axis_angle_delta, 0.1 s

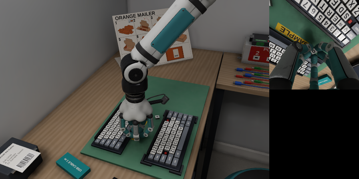R 571 405 54, 0 0 -100, 15 99 0, 17, tips 0 -17 147, 15 -5 145, 10 13 147, -9 13 146, -15 -5 147. Camera 269 909 625, 43 -71 -55, -87 -49 -4

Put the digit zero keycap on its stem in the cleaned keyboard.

position: -0.5 -1.4 0.5; rotation: -0.01 0.01 1.00 10.5; gripper: 1.5; thumb: 0.0 0.1 0.0; index: -0.1 -0.1 0.1; middle: 0.0 -0.1 -0.1; ring: 0.1 0.0 0.0; little: 0.0 0.0 -0.1
